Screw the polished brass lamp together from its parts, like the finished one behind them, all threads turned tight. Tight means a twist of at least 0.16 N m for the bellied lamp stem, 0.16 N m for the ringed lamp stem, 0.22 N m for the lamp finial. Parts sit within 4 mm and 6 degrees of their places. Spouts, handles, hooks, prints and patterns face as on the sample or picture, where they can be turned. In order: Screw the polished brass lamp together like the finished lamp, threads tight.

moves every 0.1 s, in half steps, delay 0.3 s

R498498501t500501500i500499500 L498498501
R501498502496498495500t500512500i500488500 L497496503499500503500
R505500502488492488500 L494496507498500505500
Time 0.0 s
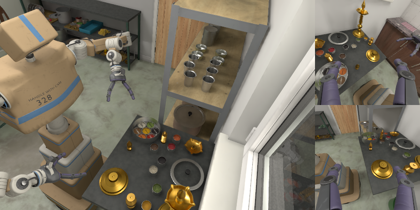C545 R421719364549555567579505438126t500426646i500574647e331683319 L466692449523560423418470452126t500575646i500426647e458661555

R509502500477486477500t500511499i500489499 L490494511498502510500
R517506499466480467500t500507499i500490499 L486494513496502517500
R523510498453472457500t500506500i500489500 L484492518494502522500
R530512498443464451500t500505500i500495500 L481490521493504525500
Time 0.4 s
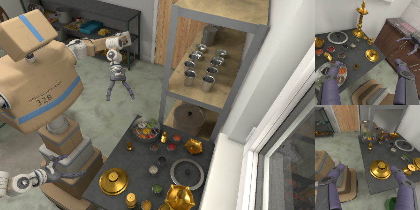C545 R422719364551557565582493443107t500438646i500561647e332683319 L465692450520560422419466452126t500575646i500426647e457661557

R533514496433456447500t500506500i500495500 L479490522492504527500
R533514496428452446500t500507500i500496500 L479492522493504529500
R533514496425452448500t500499500i500493500 L479492522493504529500
R535514495424450451500t500508501i500480499 L478492520493506529500
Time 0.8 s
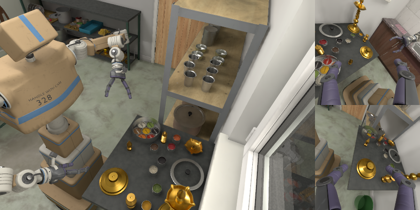C545 R429722363556562555581447477091t500445646i500553647e336684320 L461690454508559420426450456126t500575646i500426647e451661563

R536516497421448454500t500502500i500499500 L478490520493506529500
R536516497421448458500t500503500i500498500 L479492522492504527500
R535514495419446464500i500509500 L479492522492504527500
R537514495416444467500 L477492523493504529500
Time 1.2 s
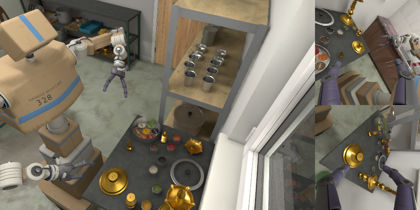C545 R437726361562567541554426540072t500451647i500540646e341685320 L457689458493555417437433461126t500575646i500426647e445661569

R537514495417444471500 L478492520493504529500
R535516495417444475500 L478492520493504529500
R534516494416444478500 L478492520492504527500
R535514495413442481500 L477492521493504529500
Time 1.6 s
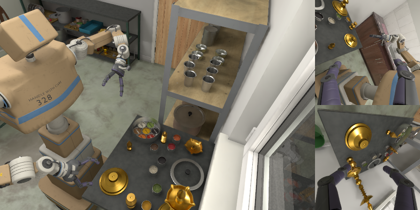C545 R446730360566571525510459591081t500450646i500548646e349686322 L452687463480548414452419466126t500575646i500426647e439660574

R535514495414442488500e547492512 L477492521493504529500
R535514495414442492500e550486515 L478494520494504527500
R536514493413442497500 L478494520494504527500
R536514493412440499500 L477492521493504529500
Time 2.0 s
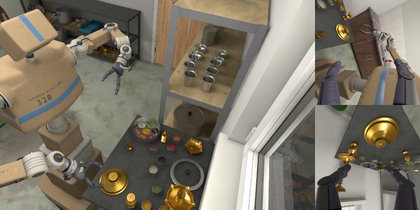C545 R454734358568573508468519593082t500450646i500548646e358685324 L448686467469538413469409471126t500575646i500426647e434659577

R537514495414442503500 L476492519493504529500
R534516494414442507500 L478492519492504527500
R534518494412442513500 L476494519493504529500
R534520494413442516500 L477494521493504529500
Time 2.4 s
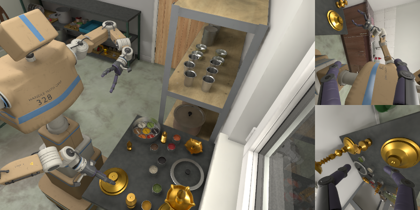C545 R461737356569573494440561552082t500450646i500548646e366683327 L444685471461529412485404475126t500575646i500426647e431658578

R533520494414444523500 L476492519493504529500
R530524493414444527500 L476492519493504529500
R525524493422450526500 L476494519492506527500
R521524493429454527500 L476494519492506527500
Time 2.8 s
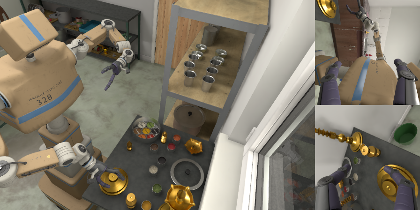C545 R470743355567570475426560471082t500451646i500548646e381678336 L439683476454513412508402481126t500575646i500426647e428656580

R513520494443464525500 L476492519492504527500
R507518495452470521500 L474492520493504529500
R503512497467480514500 L473492518493504529500
R499508498481488511500 L475492518493504529500
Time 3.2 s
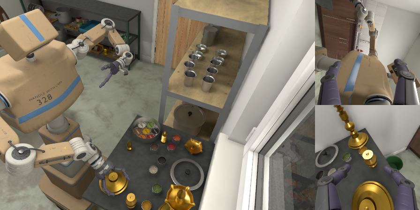C545 R475748353564566461436519426082t500451646i500548646e391674346 L435682481450499414527405486126t500575646i500426647e426655581

R498504501490494507500 L479494516493504525500
R497500499 L482496514495504519500
L484496509496502515500
L489496505498502510500
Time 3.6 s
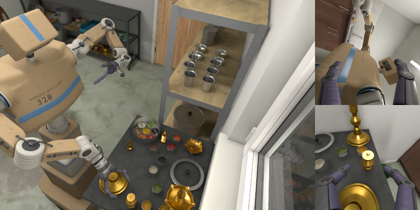C545 R476750352563564457444500417082t500451646i500548646e394674350 L430681485449484415545412489126t500575646i500426647e425655581

L492496501
L496496500501500502500
hold
L497498499500500500500
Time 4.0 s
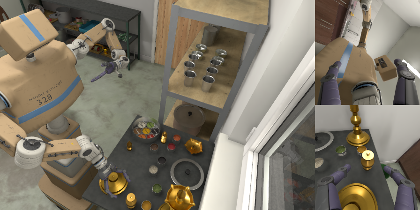C545 R476750352563564457444500417082t500451646i500548646e395674350 L428680486449479416552415490126t500575646i500426647e425656581

hold
hold
L495498498
R494496501 L492496497
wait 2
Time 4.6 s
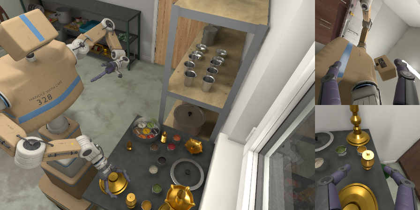C545 R476750352563564457444500417082t500451646i500548646e394674350 L429680486450479416553415490126t500575646i500426647e425656581

hold
R504508494t500506500i500495500
R510522489
R517536484i500495500
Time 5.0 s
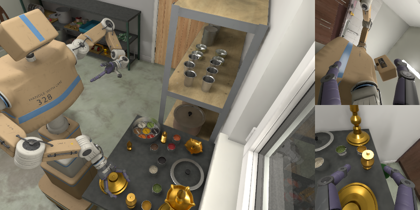C545 R475750352563564457444500417082t500451646i500548646e394674350 L428680486450479416553415490126t500575646i500426647e425655581

R522546480499498498500i500496500
R525546478t500501500i500497500
R525544478t500498500
R522536481t500504500i500491500
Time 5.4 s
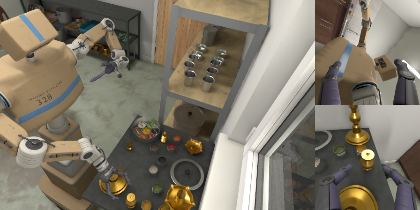C545 R479756350563565457443500418071t500456646i500544646e396678354 L428680486450479416552415490126t500575646i500426647e425655581

R518528486t500502500i500499500
R511516491t500506500i500493500
R506508493t500500499i500503500
hold
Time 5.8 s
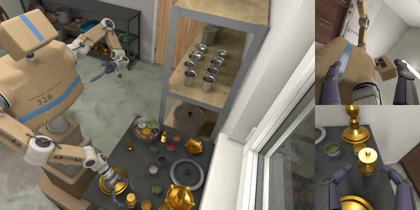C545 R484765346564564457444500417065t500457646i500539646e397685361 L428680486450479416552415490126t500575646i500426647e425655581

Rt500498500
hold
hold
Rt500506500i500494500
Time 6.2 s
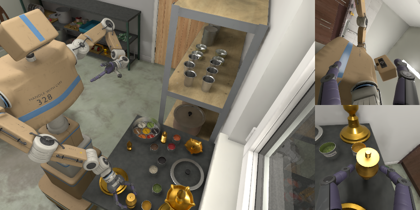C545 R486768345564564457444500417063t500459646i500539646e397687364 L428680486450479416552415490126t500575646i500426647e425655581

Rt500512500i500488500
Rt500512500
Rt500504499i500494499
Rt500511497i500483496
Rt500520494i500470490
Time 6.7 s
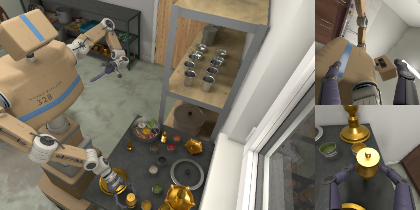C545 R486767345564564457444500417053t500465646i500534647e397687364 L428680486450479416552415490126t500575646i500426647e425655581

Rt500524493i500466488
Rt500526492i500464487
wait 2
R496486500
R496472500
R497448497
R493430499 L496496500
R490410498
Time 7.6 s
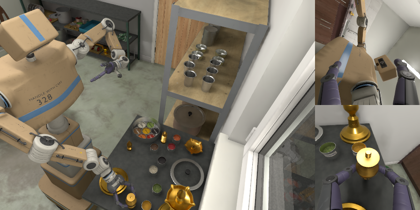C545 R486766345564564457444500417049t500467646i500532646e397685362 L428680486450479416553415490126t500575646i500426647e425655581

R485400496
R477390493500502500500
R466390493500504500500
R451398489500506500500
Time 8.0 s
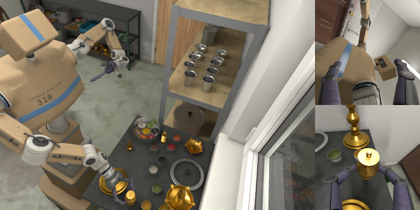C545 R485752344564564457444500417047t500467645i500531646e396673353 L428680486450479416553415490126t500575646i500426647e424655582

R435412482500506500500
R416434478500508500500
R401460474500508500500
R394478472500508500500
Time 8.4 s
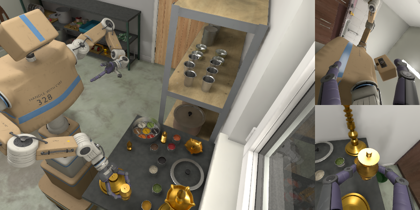C545 R479734343563564456443500418047t500467645i500531646e393663345 L428680486450479416553415490126t500575646i500426647e425655582

R392492473500508500500e461478465
R396508476500508500500e471466478
R396520478498510501500e481466491
R407528477498510501500e487480495
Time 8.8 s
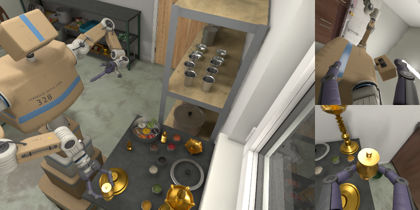C545 R456724338561564453439501421047t500467645i500531646e380655333 L428680486450479416553415490126t500575646i500426647e424656582

R418536482501508502500e490502491
R434532485501506502500e492514491
R449524488e494514492
R464514494e498504496
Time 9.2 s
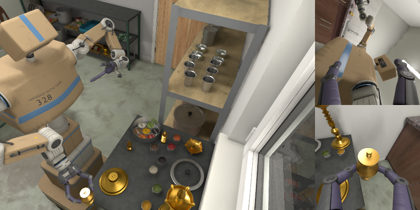C545 R437729333558564450434500425047t500467645i500531646e376652330 L428680486450479416553416490126t500575646i500426647e425656582

R477506497500502500500e503498501
R488500499
hold
hold
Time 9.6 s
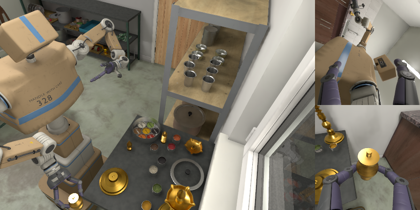C545 R428734331557564449433500426047t500467645i500531646e375654329 L428680486450479416552415490126t500575646i500426647e424656582

hold
B500501500
B501507500
B503519500
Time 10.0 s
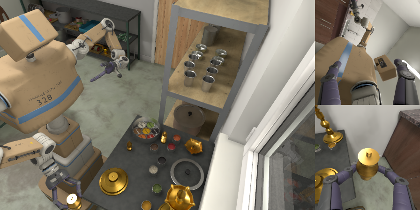C545 R427735331557564448432500426047t500467645i500531646e375653329 L428680486450479416553416490126t500575646i500426647e425656582

B506533500
B508545500
R502494510498500501500 B509553500
B510560500
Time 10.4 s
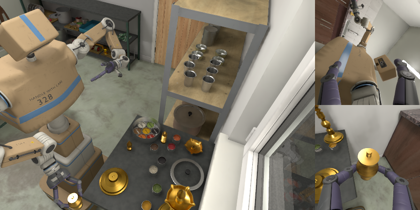C545 R429735334557564449432501426047t500467645i500531646e380653335 L430679489450479416552415490126t500575646i500426647e429656588

B511562500
R496494500 B511561500
B509555500
B508545500
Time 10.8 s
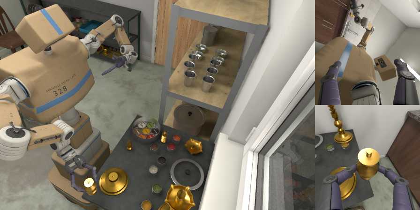C545 R444735354557564448432500426047t500467645i500531646e395653355 L445680509450479416553415490126t500575646i500426647e444656607

B506534500
B504521500
hold
hold
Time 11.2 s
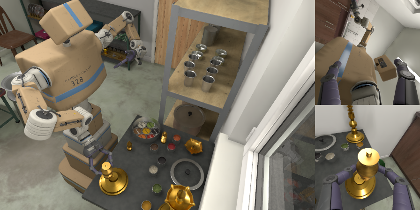C545 R457735372556564448432500426047t500467645i500531646e406653371 L459680527450478416553416490126t500575646i500426647e456656623

hold
hold
hold
R501508506 L499498503
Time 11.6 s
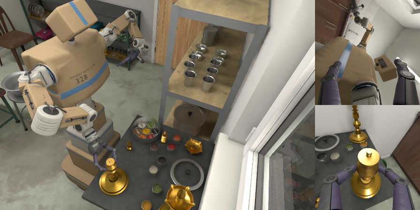C545 R459735374557564448432500426047t500467645i500531646e408653372 L460679529449479416552415490126t500575646i500426647e457656625

R498524505
R498532505
R499530507
R499522507500500500500
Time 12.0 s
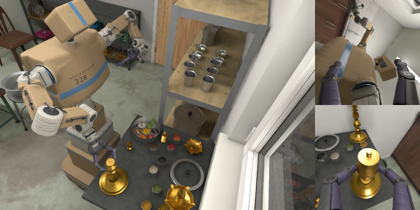C545 R459737375556564448432500426047t500467645i500531646e409655373 L460680530450479416553416490126t500575646i500426647e457656625

R498512505
R497504503
hold
hold
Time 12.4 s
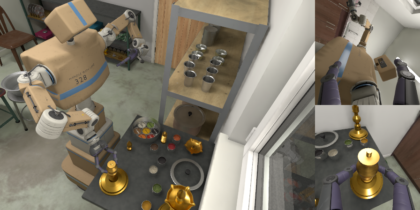C545 R460743375556564448432500426047t500467645i500531646e411660374 L460680529450479416552415490126t500575646i500426647e457655625

hold
hold
hold
hold
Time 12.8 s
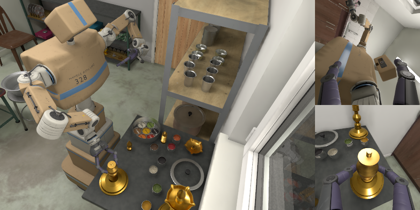C545 R460744376556564448432500426047t500467645i500531646e411660374 L460680529450479416552415490126t500575646i500426647e457655625

R494504501497502499500
R493512499495500498500
R493516499492500497500
R494516501492500497500
R495516502
R496512502
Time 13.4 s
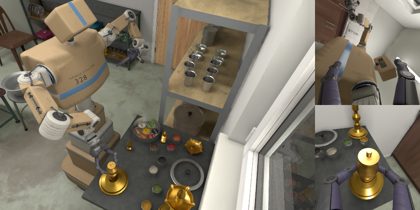C545 R459746375557562446432498427047t500467645i500531646e413664376 L460680529450479416552415490126t500575646i500426647e457656625

R497506499
R496502502
hold
hold
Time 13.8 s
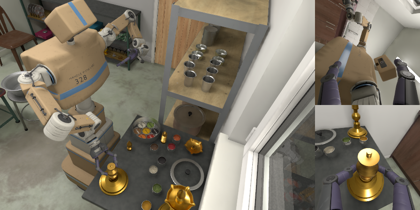C545 R459750375557561445432497427047t500467645i500531646e414667377 L460680529450479416552415490126t500575646i500426647e457655625

R496496502
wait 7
R496496502500502500500
R498496501504508505500t500520495i500471490
R499496503511516510500t500517496i500475492
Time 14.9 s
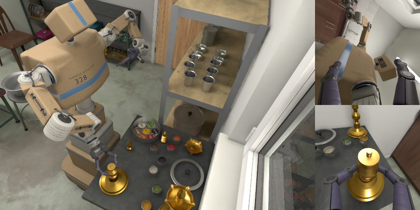C545 R459750375557561445432497427047t500468645i500531646e414667377 L460680529450479416552415490126t500575646i500426647e457655625

R501496502519526518500t500515497i500478494e512472508
R503496501528536523500t500513497i500480495e516456511
R504494500535542524500i500481495
R504494498541548524500t500512498i500482496e506460504
